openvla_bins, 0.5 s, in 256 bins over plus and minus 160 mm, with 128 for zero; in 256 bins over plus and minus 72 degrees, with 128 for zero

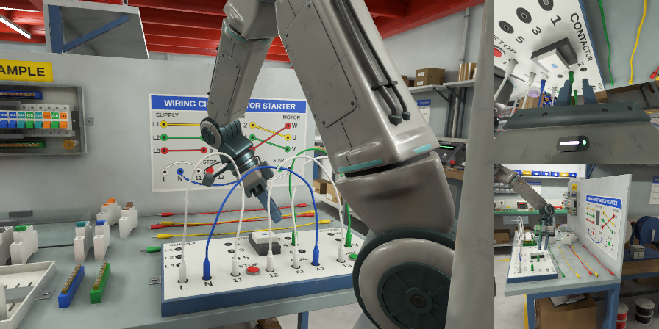R 63 110 662, 54 84 9, 4 -13 99, 21. Base. Camera 292, 2 -99 -14

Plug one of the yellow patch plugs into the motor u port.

118 111 164 122 74 146 49 128 128 128
